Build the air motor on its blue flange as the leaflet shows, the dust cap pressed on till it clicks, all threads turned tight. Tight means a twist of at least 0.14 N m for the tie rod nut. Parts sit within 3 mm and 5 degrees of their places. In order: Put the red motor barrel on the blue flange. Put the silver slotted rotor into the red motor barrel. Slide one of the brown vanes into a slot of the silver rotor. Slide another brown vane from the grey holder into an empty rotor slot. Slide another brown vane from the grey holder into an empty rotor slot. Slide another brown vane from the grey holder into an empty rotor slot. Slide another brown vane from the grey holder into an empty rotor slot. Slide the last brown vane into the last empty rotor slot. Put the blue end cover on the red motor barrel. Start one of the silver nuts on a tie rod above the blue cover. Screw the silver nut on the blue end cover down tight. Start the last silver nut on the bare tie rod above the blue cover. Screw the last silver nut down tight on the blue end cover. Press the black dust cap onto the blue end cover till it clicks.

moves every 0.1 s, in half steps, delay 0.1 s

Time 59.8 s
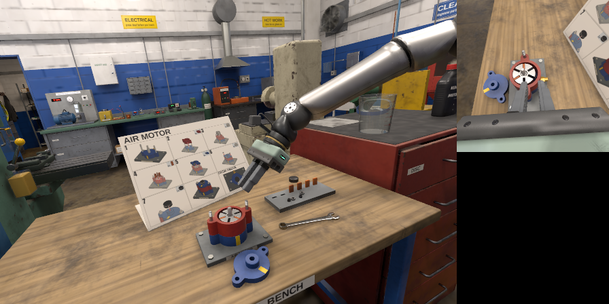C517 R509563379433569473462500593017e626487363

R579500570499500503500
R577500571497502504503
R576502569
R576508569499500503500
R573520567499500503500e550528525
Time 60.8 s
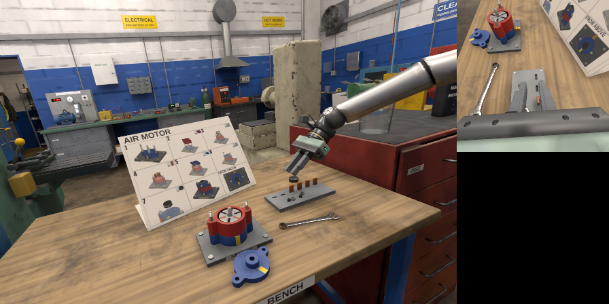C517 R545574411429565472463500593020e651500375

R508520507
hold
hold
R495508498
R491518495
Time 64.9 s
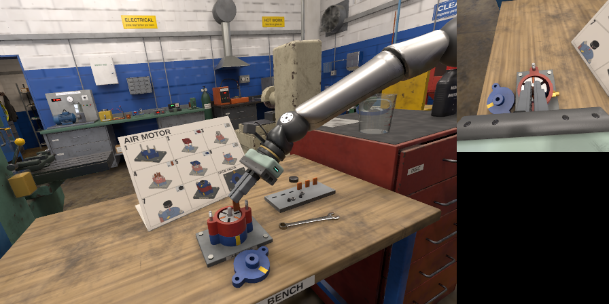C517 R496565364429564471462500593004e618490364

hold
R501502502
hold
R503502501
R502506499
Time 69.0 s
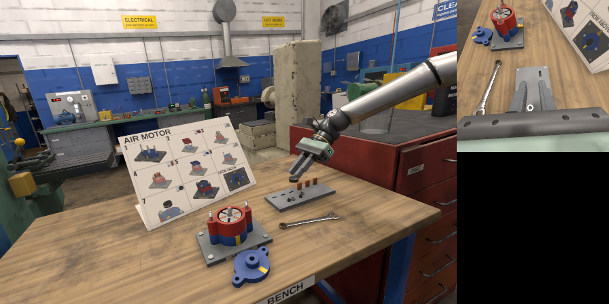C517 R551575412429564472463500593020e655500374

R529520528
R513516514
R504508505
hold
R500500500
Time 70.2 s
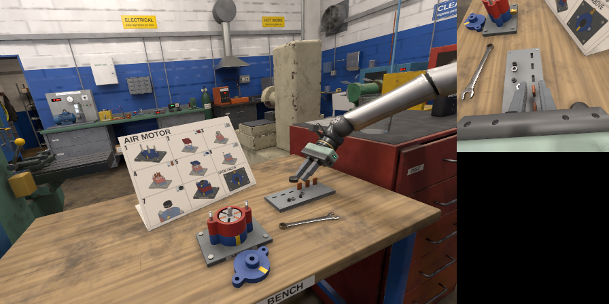C517 R552583414429564471463500593020e655505378

R493512499
hold
hold
R500500500503500501480
hold
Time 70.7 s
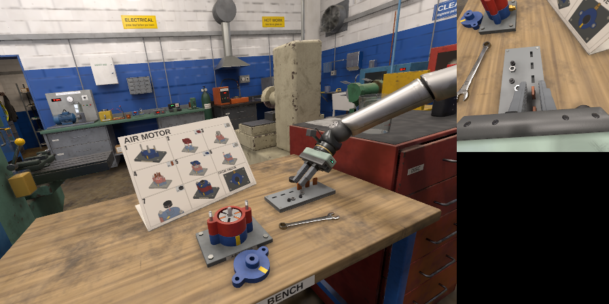C517 R551585414429564472463499593005e654506378

R500500500500500500500
hold
hold
R500492500
R500482500
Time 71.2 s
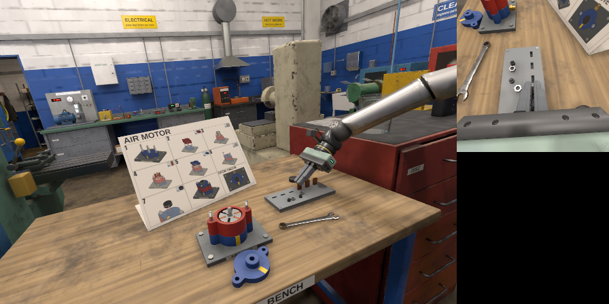C517 R551584414429564472463500593004e654505378

R492474493499504503500
R480468486498508505500
R460466473495516509500e509484487
R443466461495526513500e514486487
R431468454497532517500
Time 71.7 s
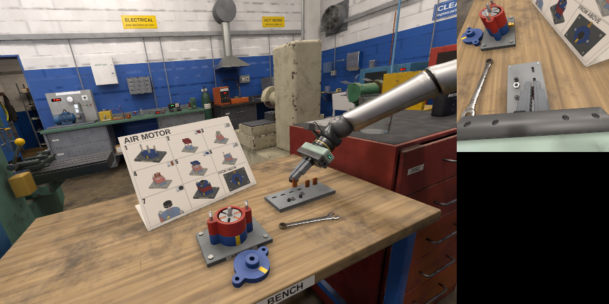C517 R541575407420557482478500598004e656501375

R425472448499534516500
R423474447499534512500
R424474446499534512500
R425474448500534509500
R426476449500536504500
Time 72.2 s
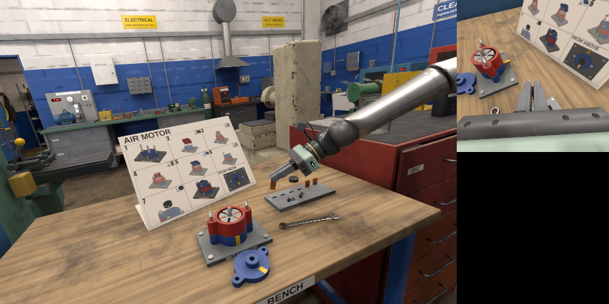C517 R522568394413549506507500600004e653499374

R425476448500536500500
R428478448500536496500e403448461
R430478448498536492500e386432436
R429478446497536488500e383436421
R431480449496536487500e386448418
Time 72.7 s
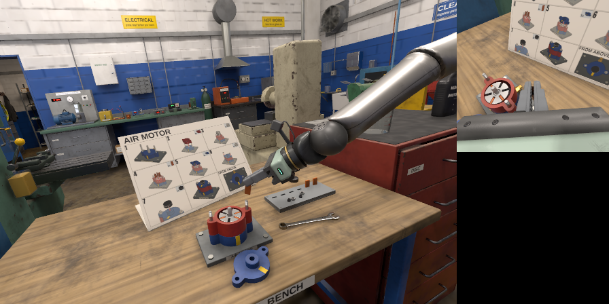C517 R500562378425555536543500590004e626487363

R432478448493534486500e397468426
R444488454491528487500
R459502462493522490500
R475516477496514493500
R488524488498506496500
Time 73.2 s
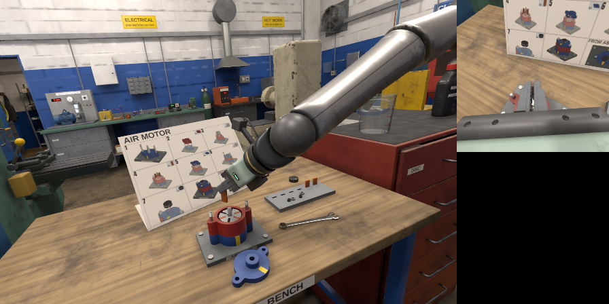C517 R488562368439564547561499579004e605485351

R496524497
R500520500
R500512500
hold
R500502500
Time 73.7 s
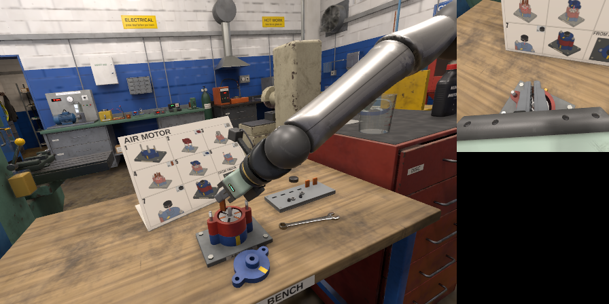C517 R488565368439564547561500579004e603487352

hold
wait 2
R500502500499502498500
R502506499
R501510497
R500510500
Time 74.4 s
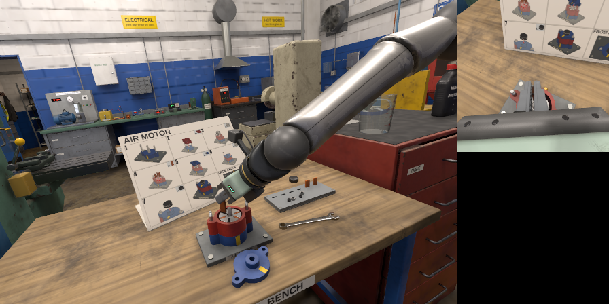C517 R488567367440565548562499579004e602487352

R500510500
R500512500
R500512500
R500512500
R500510500
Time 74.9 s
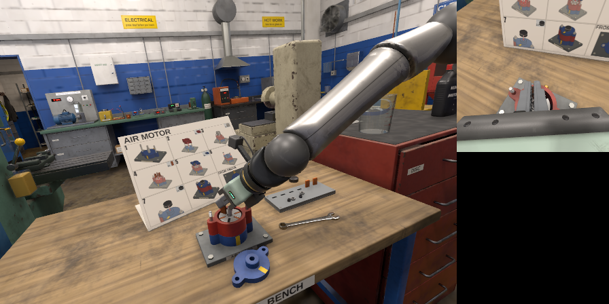C517 R488570367440565548562499579004e601488353

R500510500
R500512500
R500510500
hold
hold
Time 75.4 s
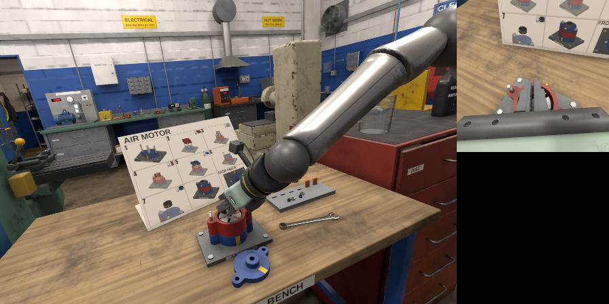C517 R488572367440565548562499579004e600489354

R500500500498500501510
hold
hold
hold
R502498499
R505488497
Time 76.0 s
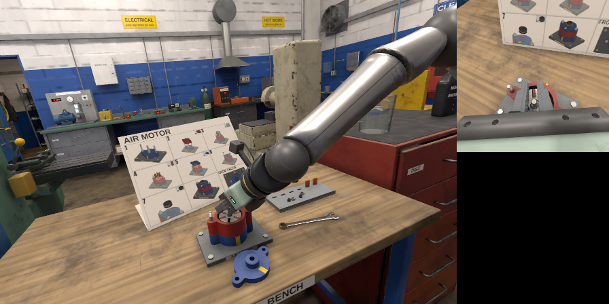C517 R488572367440565547562500579014e601489354

R511478495
R522472494500496500500
R530470498501492502500e541472493
R544476516502486504500e559474502
R555488535503478505503e576476510
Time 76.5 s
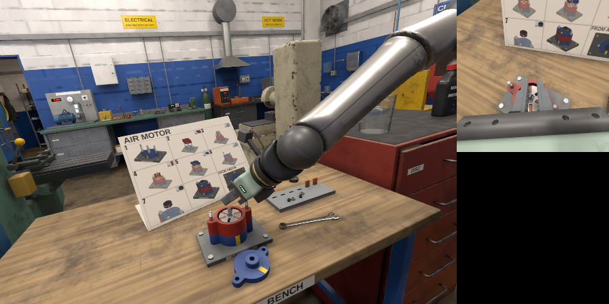C517 R495565368436563544557500582014e610483352

R568500549501470506500e588486521
R575510557500466504500e596500533
R579514561499464503500e597510535
R579514561498464501500
R579512561498464501500
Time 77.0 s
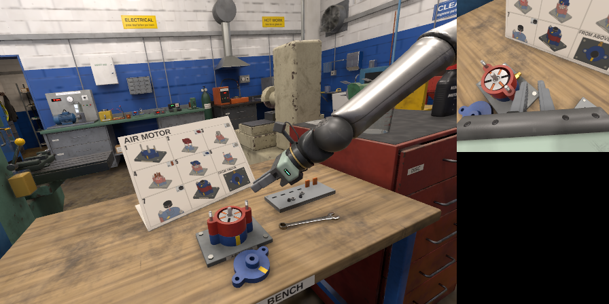C517 R516567383424561522529502596017e636482359

R579514561499464498503
R580514563499466494500
R580514559500466491500
R582516558499466489500
R584516561501466488500e511516517
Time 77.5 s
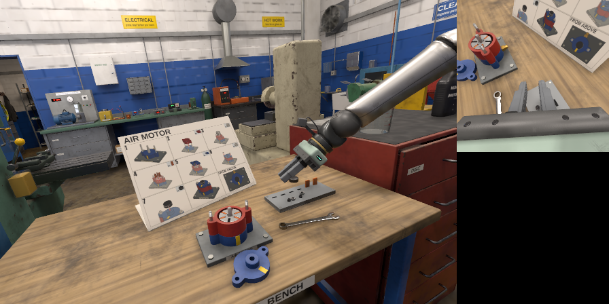C517 R538571400424565496496502600020e644482359

R584516561502466486500e510522524
R584518561504466485500
R574520555504470485500
R562522545505476487500
R538520528505484491500
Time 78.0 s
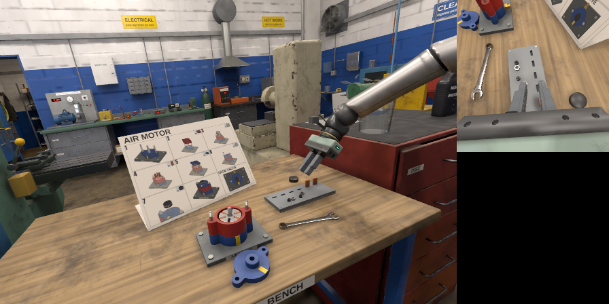C517 R559576416437575478468500595020e646489366

R521518516502490495500
R508510507501496497500
hold
hold
hold
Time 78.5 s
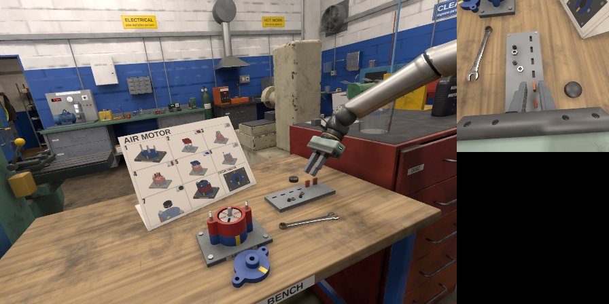C517 R562578418440577477464500593020e645491368

R495508498
R491516495
R487522497
R487524495
R489522496
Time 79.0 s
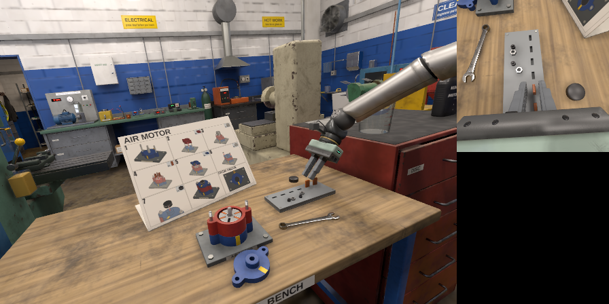C517 R559583417440577476464500593020e644493370

R492514497
R496506500
R499502498501500502480
R500500500
R501498502500500500500
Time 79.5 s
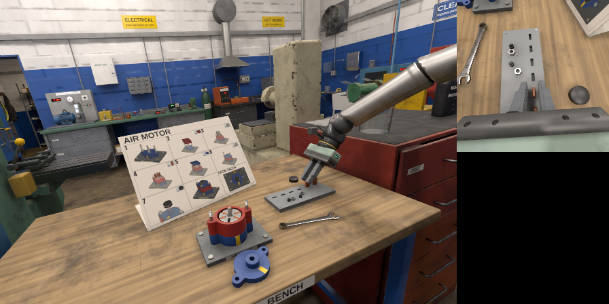C517 R559585417440576477464500593004e644494371

hold
R500498500
R499490498
R497482499e506494495
R490472494499508503500
